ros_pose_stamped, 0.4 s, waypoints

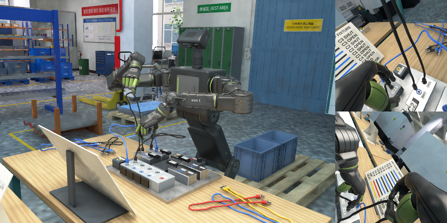R 482 4 359, 28 15 -95, 68 67 31, 0, tips 17 34 107, 19 50 108, 7 45 63, -10 43 56, -22 42 51. L 462 84 174, -12 -21 -97, -86 51 -1, 32, tips 15 -23 124, 23 -71 125, 6 -70 125, -10 -40 66, -21 -39 60. Base. Camera 1358 1113 612, -69 -69 -23, -71 70 3
right_pose: {position: {x: 0.4824, y: 0.0035, z: 0.3593}, orientation: {x: 0.387, y: 0.908, z: 0.126, w: 0.102}}
right_gripper: {position: 0.0000}
right_thumb: {thumb_x: 0.0170, thumb_y: 0.0342, thumb_z: 0.1072}
right_index: {index_x: 0.0193, index_y: 0.0496, index_z: 0.1083}
right_middle: {middle_x: 0.0065, middle_y: 0.0446, middle_z: 0.0627}
right_ring: {ring_x: -0.0101, ring_y: 0.0428, ring_z: 0.0557}
right_little: {little_x: -0.0219, little_y: 0.0421, little_z: 0.0508}
left_pose: {position: {x: 0.4623, y: 0.0837, z: 0.1742}, orientation: {x: 0.492, y: -0.862, z: 0.063, w: 0.103}}
left_gripper: {position: 0.0322}
left_thumb: {thumb_x: 0.0149, thumb_y: -0.0233, thumb_z: 0.1239}
left_index: {index_x: 0.0235, index_y: -0.0706, index_z: 0.1254}
left_middle: {middle_x: 0.0062, middle_y: -0.0704, middle_z: 0.1252}
left_ring: {ring_x: -0.0097, ring_y: -0.0403, ring_z: 0.0661}
left_little: {little_x: -0.0210, little_y: -0.0389, little_z: 0.0598}
base: {forward: 0.0000, left: 0.0000, turn_left: 0.000}

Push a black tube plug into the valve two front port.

right_pose: {position: {x: 0.4826, y: 0.0033, z: 0.3594}, orientation: {x: 0.387, y: 0.908, z: 0.126, w: 0.101}}
right_thumb: {thumb_x: 0.0182, thumb_y: 0.0424, thumb_z: 0.1029}
right_index: {index_x: 0.0213, index_y: 0.0417, index_z: 0.1028}
right_middle: {middle_x: 0.0065, middle_y: 0.0447, middle_z: 0.0631}
right_ring: {ring_x: -0.0102, ring_y: 0.0427, ring_z: 0.0557}
right_little: {little_x: -0.0213, little_y: 0.0415, little_z: 0.0515}
left_pose: {position: {x: 0.4474, y: 0.0402, z: 0.1064}, orientation: {x: 0.419, y: -0.897, z: 0.048, w: 0.132}}
left_gripper: {position: 0.0296}
left_thumb: {thumb_x: 0.0152, thumb_y: -0.0239, thumb_z: 0.1237}
left_index: {index_x: 0.0235, index_y: -0.0696, index_z: 0.1252}
left_middle: {middle_x: 0.0062, middle_y: -0.0700, middle_z: 0.1250}
left_ring: {ring_x: -0.0107, ring_y: -0.0403, ring_z: 0.0661}
left_little: {little_x: -0.0211, little_y: -0.0389, little_z: 0.0604}
base: {forward: 0.0000, left: -0.0001, turn_left: 0.000}
